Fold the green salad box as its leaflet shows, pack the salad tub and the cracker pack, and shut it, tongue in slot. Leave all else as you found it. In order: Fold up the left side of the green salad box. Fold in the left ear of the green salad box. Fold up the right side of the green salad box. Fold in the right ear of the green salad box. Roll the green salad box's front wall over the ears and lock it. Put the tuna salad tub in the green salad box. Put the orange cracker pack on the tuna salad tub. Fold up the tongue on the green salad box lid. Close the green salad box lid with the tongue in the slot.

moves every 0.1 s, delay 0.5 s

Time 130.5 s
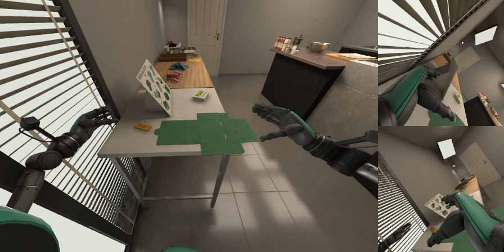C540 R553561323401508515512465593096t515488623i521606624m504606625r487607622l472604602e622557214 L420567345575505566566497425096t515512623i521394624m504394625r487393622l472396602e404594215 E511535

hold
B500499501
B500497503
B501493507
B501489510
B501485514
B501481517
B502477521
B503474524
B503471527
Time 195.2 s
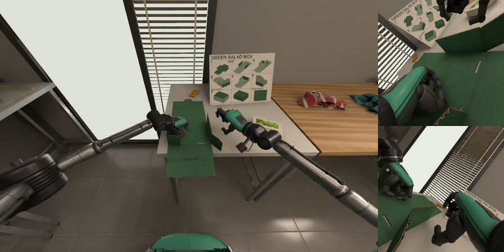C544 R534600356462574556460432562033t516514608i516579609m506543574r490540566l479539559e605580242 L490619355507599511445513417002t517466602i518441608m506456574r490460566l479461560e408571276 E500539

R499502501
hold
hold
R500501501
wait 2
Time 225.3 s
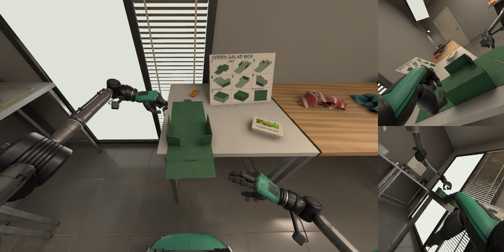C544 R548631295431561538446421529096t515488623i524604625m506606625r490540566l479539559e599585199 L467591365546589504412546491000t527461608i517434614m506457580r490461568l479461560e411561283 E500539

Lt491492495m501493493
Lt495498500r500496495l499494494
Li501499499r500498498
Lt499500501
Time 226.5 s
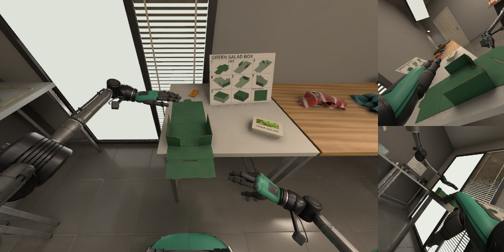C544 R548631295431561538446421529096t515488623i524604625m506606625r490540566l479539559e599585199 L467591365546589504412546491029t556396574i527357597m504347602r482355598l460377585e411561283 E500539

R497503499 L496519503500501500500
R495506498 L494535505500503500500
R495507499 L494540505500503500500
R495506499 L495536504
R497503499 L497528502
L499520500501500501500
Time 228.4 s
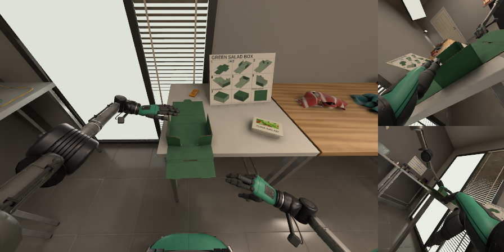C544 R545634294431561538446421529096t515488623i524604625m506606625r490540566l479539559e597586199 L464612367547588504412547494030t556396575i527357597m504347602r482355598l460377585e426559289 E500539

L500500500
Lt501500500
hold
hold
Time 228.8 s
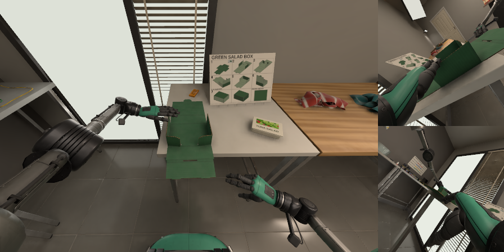C544 R545635294431561538446421529096t515488623i524604625m506606625r490540566l479539559e597586199 L464614367547588504412547494029t556396575i527357597m504347602r482355598l460377585e429557290 E500539

Lt502501501
L500499500
hold
Lt498500501
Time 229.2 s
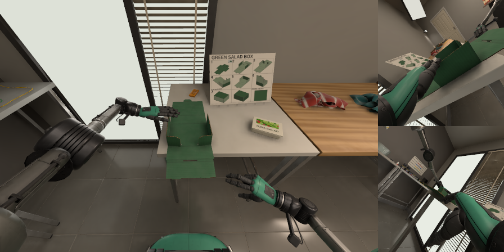C544 R545634294431561538446421529096t515488623i524604625m506606625r490540566l479539559e597586199 L464614367547588504412547494029t556396574i527357597m504347602r482355598l460377585e430557291 E500539

L500501500
L501502500
L503503499t499500500
L504504499t500501500
L504504500
L503503501t502501501
L503503501t504502502
hold
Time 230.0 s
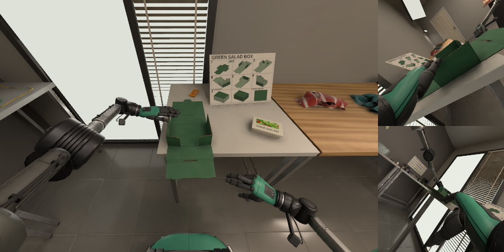C544 R545634294431561538446421529096t515488623i524604625m506606625r490540566l479539559e597586199 L464614367547588504412547494029t555396574i527357597m504347602r482355598l460377585e430557291 E500539

Lt499501503
Lt499501503
hold
Lt500502503
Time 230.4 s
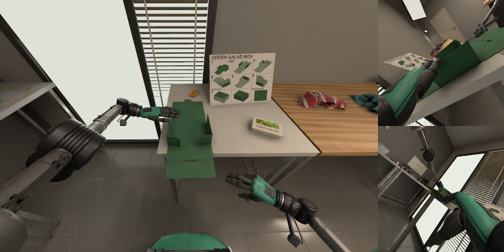C544 R545635294431561538446421529096t515488623i524604625m506606625r490540566l479539559e597586199 L465615367547588503412547494029t555396573i527357597m504347602r482355598l460377585e431557291 E500539

L501505500t501502503
L501507499t500502503
hold
hold
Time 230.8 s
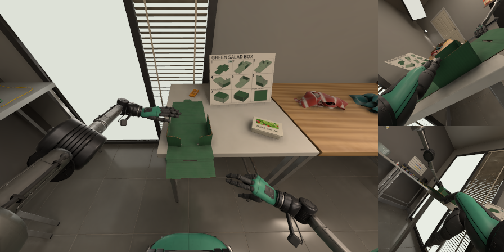C544 R545634294431561538446421529096t515488623i524604625m506606625r490540566l479539559e597586199 L466614367547588503412548494029t556396574i527357597m504347602r482355598l460377585e431557291 E500539

hold
Lt502503504
Lt502504505
hold
Lt503504505
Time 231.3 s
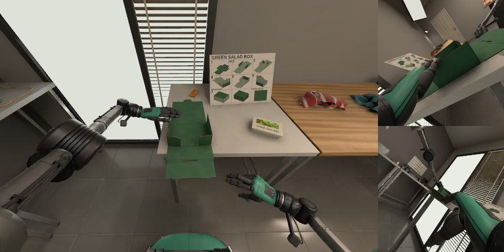C544 R545634294431561538446421529096t515488623i524604625m506606625r490540566l479539559e597586199 L466615367548588503412548494028t554395573i527357597m504347602r482355598l460377585e431558291 E500539

Lt501503505
Lt502504505
Lt503504505
hold
Lt504504505
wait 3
Lt504505505
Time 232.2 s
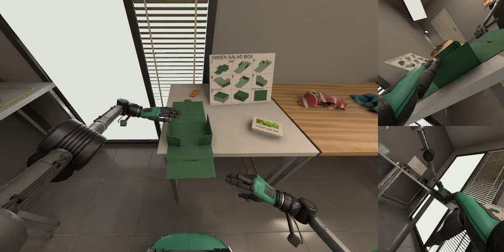C544 R545634294431561538446421529096t515488623i524604625m506606625r490540566l479539559e597586199 L466615367548588503413548494029t554395574i527357597m504347602r482355598l460377585e431557291 E500539

Lt505505505
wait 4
Lt505506505
hold
hold
Lt504505505
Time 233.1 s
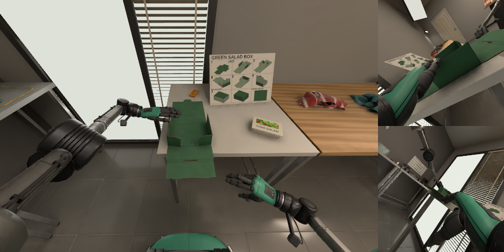C544 R545634294431561538446421529096t515488623i524604625m506606625r490540566l479539559e597586199 L466614367548588503413548494029t555396574i527357597m504347602r482355598l460377585e431557291 E500539

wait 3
Lt504504504
hold
hold
Lt503504504
hold
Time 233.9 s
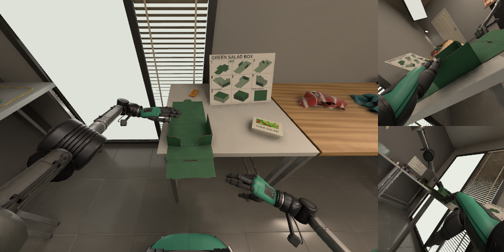C544 R545634294431561538446421529096t515488623i524604625m506606625r490540566l479539559e597586199 L466614367548588503413548494030t555397574i527357597m504347602r482355598l460377585e431557291 E500539

hold
Lt504504504
hold
hold
Lt503504504
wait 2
Lt501503504
hold
L500508501t499502505
L500510500
Lt496501505
L500510500t496501505
Lt495502505
Lt498503505
hold
Lt497503506e508496503
hold
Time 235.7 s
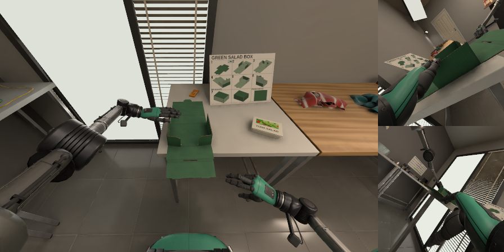C544 R545634294431561538446421529096t515488623i524604625m506606625r490540566l479539559e597586199 L466615367548587503413548494028t553395574i527357597m504347602r482355598l460377585e431558291 E500539

Lt497503507
Lt497503507
hold
hold
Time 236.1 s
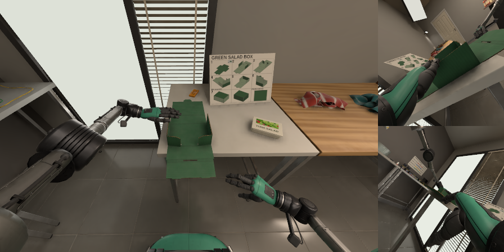C544 R545634294431561538446421529096t515488623i524604625m506606625r490540566l479539559e597586199 L466615366549587503413549494028t552395573i527357597m504347602r482355598l460377585e431558291 E500539

Lt498504507
Lt499504507
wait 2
Lt499505507
Lt500505507
L500511502
L500513501t498504507
L500514501t497504507
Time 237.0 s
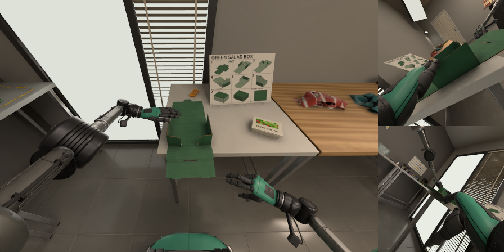C544 R545634294431561538446421529096t515488623i524604625m506606625r490540566l479539559e597586199 L466615366549587503413549494028t551394574i527357597m504347602r482355598l460377585e433556292 E500539

Lt497504507
hold
hold
Le493510494
Lt498504508
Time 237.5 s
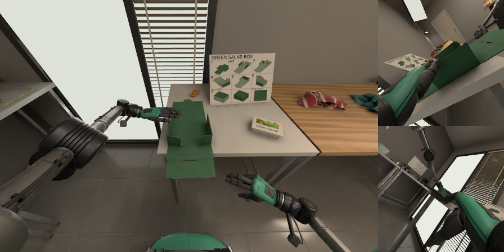C544 R545634294431561538446421529096t515488623i524604625m506606625r490540566l479539559e597586199 L466615366549587502413549494028t550395574i527357597m504347602r482355598l460377585e432557291 E500539

hold
hold
hold
Lt499505508
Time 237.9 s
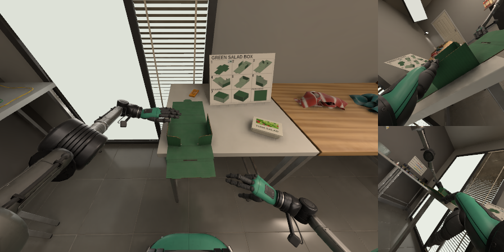C544 R545634294431561538446421529096t515488623i524604625m506606625r490540566l479539559e597586199 L466615366549587502413549494028t550394574i527357597m504347602r482355598l460377585e432557291 E500539

hold
Lt500506508
hold
Lt501506508
hold
Lt500505509
Lt499505509
hold
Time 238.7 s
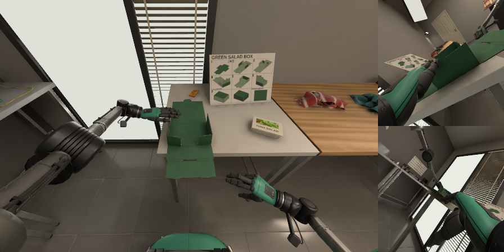C544 R545634294431561538446421529096t515488623i524604625m506606625r490540566l479539559e597586199 L466615366550587502413550494028t550394574i527357597m504347602r482355598l460377585e430559290 E500539

Lt499506508
Lt500506508
R494501502
R480501504500501501500 Lt498505509
R468502506501502502500
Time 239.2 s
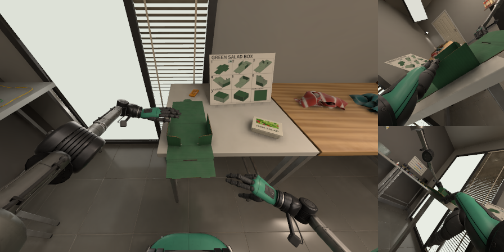C544 R545634294431561538446421529096t515488623i524604625m506606625r490540566l479539559e597586199 L466615366550587502413550494027t550394574i527357597m504347602r482355598l460377585e430559290 E500539

R464502507501502502500
R467499507501502501500e489507502 Lt499506509
R473493507500501500500 Lt500506509e498505497
R482484507498500497500 Le497506496
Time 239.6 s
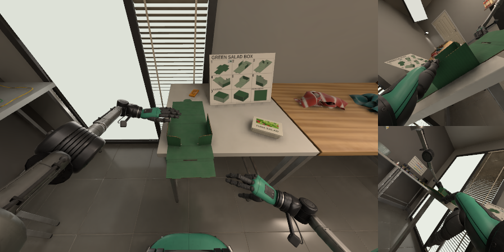C544 R544634294431561538446421529096t515488623i524604625m506606625r490540566l479539559e596587199 L466615366549587502413550494028t550394574i527357597m504347602r482355598l460377585e430559291 E500539

R492473507497498495500 Le498506496
R499466507495496492500 Lt501507509e501503498
R503463507494496490500m501502499 Lt502507508e501503498
R502463509494497489500 Lt502507508e502503498
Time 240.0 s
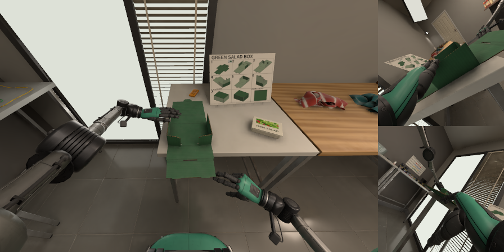C544 R530634297430559541448419529096t515488623i524604625m506606626r490540566l479539559e591591200 L466615366550587503413550494028t550394574i527357597m504347602r482355598l460377585e430558291 E500539

R500464510494499488500 Lt500506508e502503498
R497464512494501488500 Le502503498
R496465514493502487500 Lt499505508e501503498
R495469515493503488500 Le501504497
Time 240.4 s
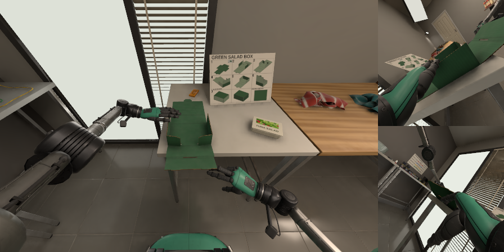C544 R527623299435567535441426531096t515488623i524604625m506605626r490540566l479539559e603583204 L466615366550587502413550494028t550395575i527357597m504347602r482355598l460377585e430559290 E500539

R496477515494506490500e516453537 Lt498504508e500503498
R495482514495508493500m499502500e506475523 Lt497504508e501503498
R493483513495509494500e499497514 Lt496504508e501503498
R490482515495511493500e492521509 Lt497504508e501503498
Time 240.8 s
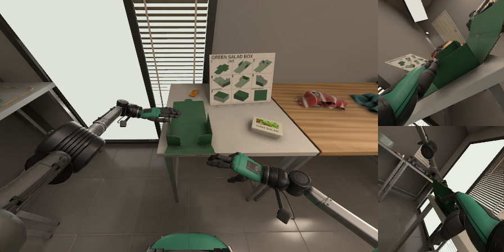C544 R528609303447580528429440537096t515488623i524604625m507606625r490540566l479539559e619563219 L466615366550587502413550494028t550395574i527357597m504347602r482355598l460377585e430559290 E500539

R487482519495516493500e484543510 Le500503498
R485483523496520495500e474555514 Lt498505508e500503498
R483486524497521496500m499501499e466556520 Lt499506508e501503498
R480491525497521497500e458554525 Lt500506508e501503498
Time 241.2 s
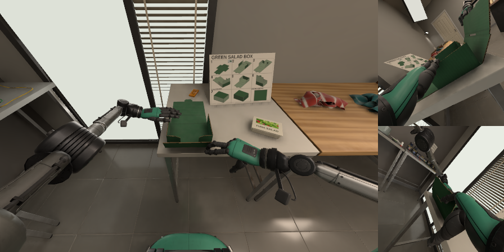C544 R526599308460588525425453546096t515488623i524604625m507607625r490540566l479539559e623551231 L466615366549587502413549494028t550394574i527357597m504347602r482355598l460377585e430559290 E500539

R477496526498521499500e452549528 Lt501507509e501503498
R475500526499521500500m500501500e449541527 Lt500506509e501503498
R475502524499521499500e449533525 Le501503498
R478505521499521499500e451526521 Lt499505509e501503498
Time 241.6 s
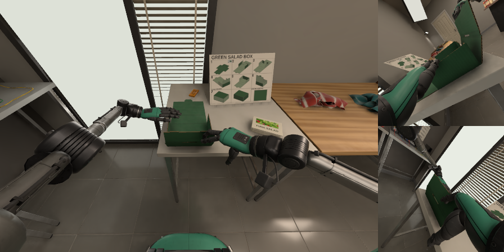C544 R521592315473592526434462564096t515488623i524604625m506607625r490540566l479539559e614570237 L466615366549587502413549494027t550394574i527357597m504347602r482355598l460377585e429559291 E500539

R482508518500521500500m500503500e456521514 Lt498505509e501503498
R484511516500521500500m500505500e459517510 Le501503498
R485512515499520500500m500507500e460513510 Lt499506508e501503498
R489510512499514499500e471507507 Lt500506508e501503498
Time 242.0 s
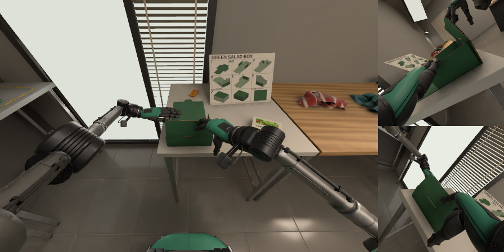C544 R512591324482594530454465582096t515488623i524604625m506605625r490540566l479539559e595588248 L466615366549587503413549494028t551395574i527357597m504347602r482355598l460377585e430559290 E500539

Rm501506499e487503503 Lt500506508e500503498
Rm501505499 Lt500506509e500503498
Le500503498
Le501503498
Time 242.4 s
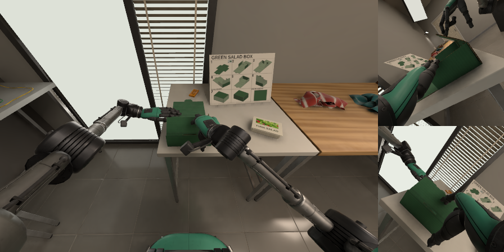C544 R505593330492594534480465591096t515488623i524604625m506603626r490540566l479539559e578595253 L466615366549587503413549494027t550394575i527357597m504347602r482355598l460377585e430559291 E500539

Le501503498
Lt499505508e501503498
Le500503498
Rm500502500 Le500503498
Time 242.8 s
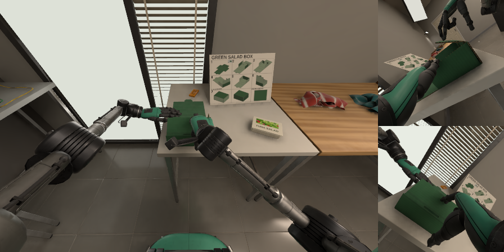C544 R503594332496594535488465593096t515488623i524604625m506607625r490540566l479539559e574596254 L466615366549587502413549494028t550395574i527357597m504347602r482355598l460377585e430559291 E500539

Le501503498
Rm500501500 Le501503498
Le501503498
Le501503498
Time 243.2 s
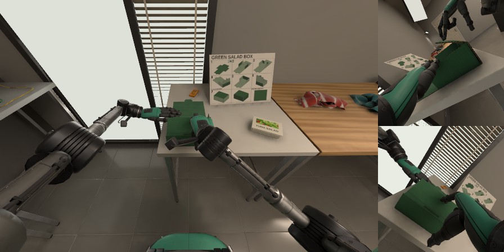C544 R503594332496594535488465593096t515488623i524604625m506608625r490540566l479539559e574596254 L466615366549587502413549494028t550394574i527357597m504347602r482355598l460377585e430559291 E500539

Le501503498
Rm500499500 Le500503498
Le500503498
Le501503498
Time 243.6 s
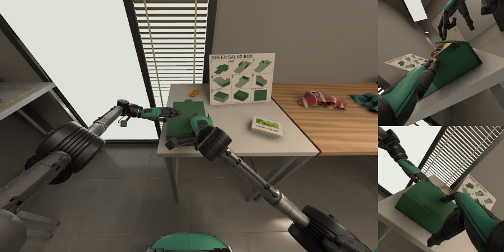C544 R503594332496594535488465593096t515488623i524604625m506608625r490540566l479539559e575596254 L466615366549587502413549494028t550394574i527357597m504347602r482355598l460377585e430559291 E500539

Le501503498
Rm500498500 Le501503498
Le500503498
Rm500497501 Lt499505507e500503498
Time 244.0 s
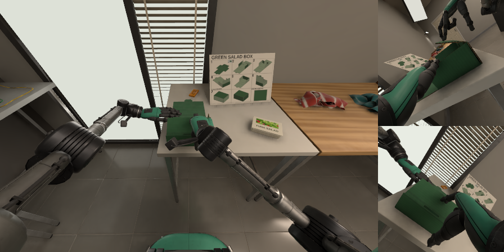C544 R503594332496594535487465593096t515488623i524604625m506608625r490540566l479539559e575596254 L466615366549587502413549494028t550394574i527357597m504347602r482355598l460377585e430559291 E500539

Le501503498
Lt499504507e501503498
Rm500497501 Le501503498
Rm500497501 Le501503498
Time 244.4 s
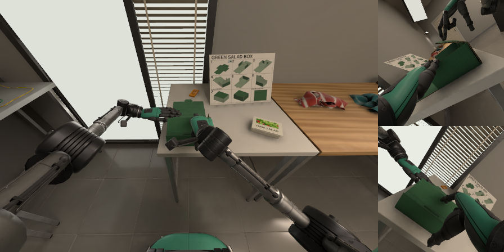C544 R503594332496594535487465593096t515488623i524604625m506608624r490540566l479539559e575596254 L466615366549587503413549494028t550394574i527357597m504347602r482355598l460377585e430559291 E500539

Rm500496501 Le501503498
Lt499505508e500503498
Le500503498
Rm500497501 Le501503498
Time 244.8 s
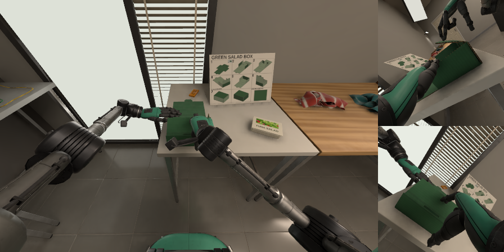C544 R503594332496594535487465593096t515488623i524604625m506608625r490540566l479539559e575596254 L466615366549587502413549494028t550394574i527357597m504347602r482355598l460377585e430559291 E500539

Le501503498
Le501503498
Le500503498
Le500503498
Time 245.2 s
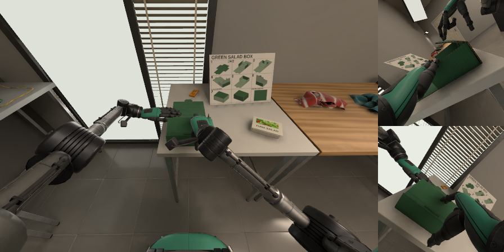C544 R503594332496594535487465593096t515488623i524604625m506607625r490540566l479539559e575596254 L466615366549587503413549494027t550394574i527357597m504347602r482355598l460377585e430559290 E500539

Le501502498
Le501502498
Le501503498
Lt500506509e501503498
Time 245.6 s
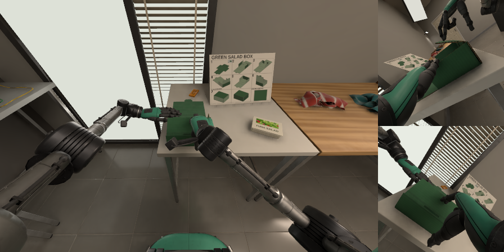C544 R503594332496594535487465593096t515488623i524604625m506606626r490540566l479539559e575596254 L466615366549587503413549494027t550394574i527357597m504347602r482355598l460377585e430559290 E500539

Le501503498
Rm500498500 Le500503498
R499503503t500507502i500498501m500497500 Le500503498
R497508509498503500500t500513502i500492501m500492500 Le501503498
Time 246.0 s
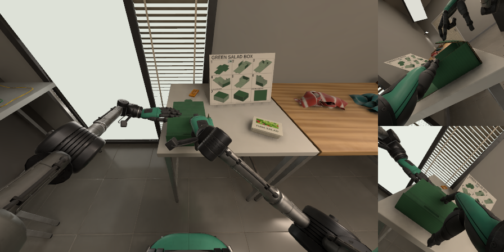C544 R503594332496594535487465593096t515488623i524604625m506606626r490540566l479539559e575596254 L466615366549587503413549494027t550394574i527357597m504347602r482355598l460377585e430559291 E500539

R495514516497506500500t500515501i500489500m500488500 Le501503498
R494519520497507500500t500511500i500490500m500487501 Le501503498
R494519520497507500500t500509499i500491499m500487500 Le500503498
R496514514497505500500t500504500i500496500m500487501 Le500503498
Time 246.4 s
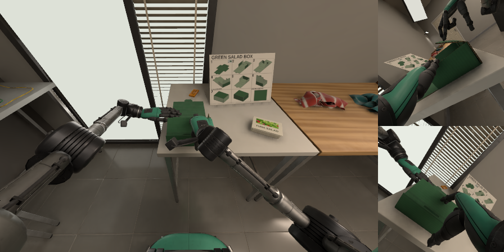C544 R503594332496594535487465593096t515488623i524604625m506606626r490540566l479539559e575596254 L466615366549587503413549494027t550394574i527357597m504347602r482355598l460377585e430559290 E500539

R498507508t500504500i500496500m500495500 Le501503498
Ri500496500m500495500 Le501503498
Rt500508500m500498500 Le501503498
Rt501518498i500492500m500493499r500501498l500500498 Le500503498
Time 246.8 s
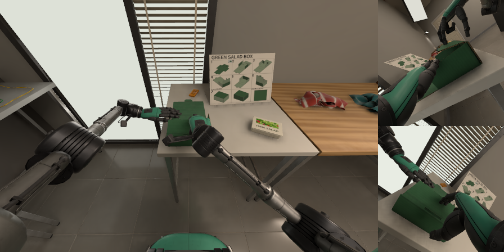C544 R501599337498594533494467594074t515504625i523592626m506595625r490540566l479539559e569596256 L467615366549587503413549494028t550394574i527357597m504347602r482355598l460377585e430559291 E500539

Rt502528495i499487499m500486498r500500497 Le500503498
Rt502524495i499485499m500483498r500500497l501500497 Le501503498
Rt499493501i501500500m500500501r500500502l500500502 Le501503498
R500504503497500500500i501502500m500500501r500500502l500500502 Le501503498
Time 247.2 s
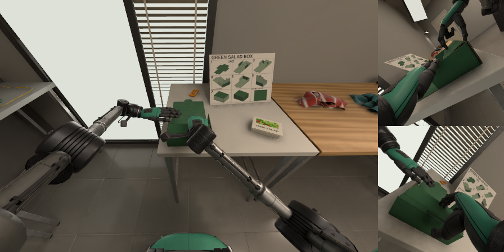C544 R501601339500595532498468595063t515509625i523586625m506587625r490540566l479539559e568596257 L466615366549587503413549494028t550394574i527357597m504347602r482355598l460377585e430559291 E500539

R500507503493500500500t500490501m500502502r500500502 Le501503498
R500510503489500500500t500496500i500501500r500500501 Lt501506508e501503498
R500511502488500500500t500500499 Le500503498
R500509502490500500500t500502500m500498501 Le500503498
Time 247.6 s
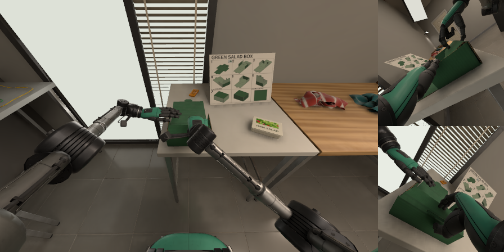C544 R501601339500595532497468595039t515523624i523576625m506577624r490540563l479539557e568596257 L466615366549587503413549494028t550394574i527357597m504347602r482355598l460377585e430559291 E500539

Ri500499500 Lt500505508e501503498
Rm501497500 Le501503498
Lt499505508e501503498
Rm500497499 Le501503498
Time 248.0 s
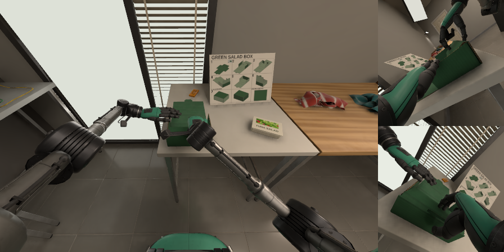C544 R501603339500597523498477597052t515513625i524579625m506581626r490540565l478539559e565596259 L466615366549587502413549494028t550394574i527357597m504347602r482355598l460377585e430559291 E500539

Le501503498
Le501503498
R500505500494500500500t500505500i500500501m500498500 Le501503498
R500509499487500500500m500499500e495494509 Le501503498
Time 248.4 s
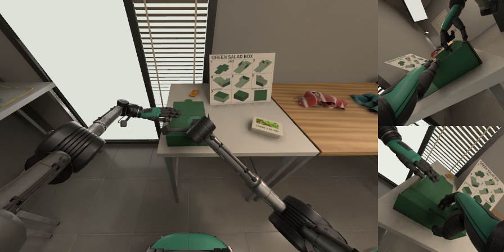C544 R501604339500598517498483598050t515515625i524579625m507580626r490540566l478539559e565595260 L466615366549587502413549494027t550394574i527357597m504347602r482355598l460377585e430559290 E500539

R500509500487500500500t500503500i500498500m500498500e496492511 Le501503498
Rt500504499i500495499m500496499r500500499l501500499e499495507 Lt499505507e500503498
R500503501497499500500t500506499i500494499m500494499r500500498 Le500503498
Rl500500498 Lt499504508e501503498
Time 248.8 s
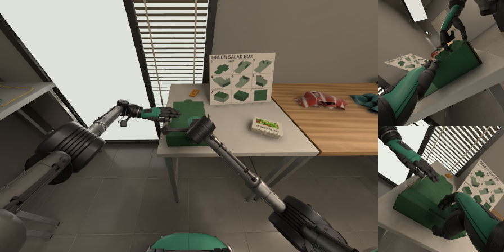C544 R501604339500599517498483599049t515515625i524579625m506580626r490540566l478539559e564595260 L466615366549587502413549494028t550394574i527357597m504347602r482355598l460377585e430559290 E500539

Ri499496500m500496500r500501498 Lt499504508e501503498
Rt500503500i499496500m500496500 Le501503498
Rr500501498l500500498 Lt499505508e501503498
Rt500504499i500496499m500496499r500500498 Lt500506508e501503498
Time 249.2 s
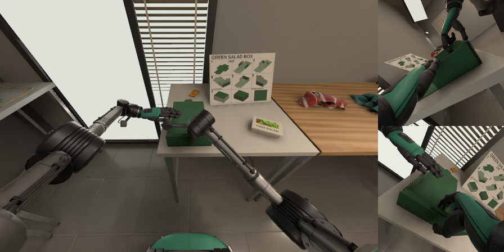C544 R501606338500600504498496600042t515521624i524577625m507578625r490540565l479539559e563594263 L466615366549587502413549494028t550395574i527357597m504347602r482355598l460377585e430559290 E500539

Rt500505499m500496499r500500498l501501498 Lt501506509e501503498
R500501501501500500500i500496500 Lt500506509e501503498
R500499499502500500500t501506499i500496500m500495499 Lt501506509e501503498
R500498497503500500500t501507499i500495500l500500501 Lt501507509e501503498
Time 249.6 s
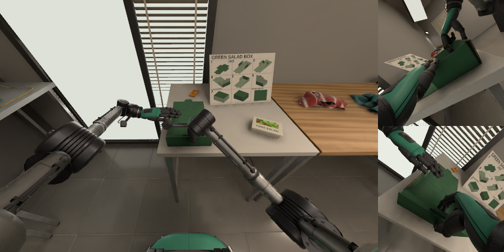C544 R501606338500600503497497600035t515524624i523574625m507574625r490541563l478539557e563593263 L466615366549587502413549494027t550394574i527357597m504347602r482355598l460377585e430559290 E500539

R500497496504500500500t500508498i499494499m499494499 Le501503498
R499498497t500508498i499493499m499493499 Le501503498
R499500499501500500500i499493499 Lt499505509e501503498
Rt500506499i500492499m500493499l500500499 Lt498505509e500503498
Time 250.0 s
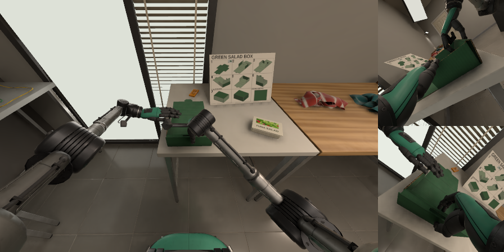C544 R501606338500600504497496600034t515525624i524573625m507574625r490541561l479540555e564594263 L466615366549587503413549494027t550394574i527357597m504347602r482355598l460377585e430559290 E500539

R500501500t501507498m500493498 Le500503498
Rt501509498i499492498m500492498 Lt501507509e501503498
Rt501510498i499491498m500492498 Lt501507509e501503498
Rt501510498i499491498m500492498r500501499 Le501503498
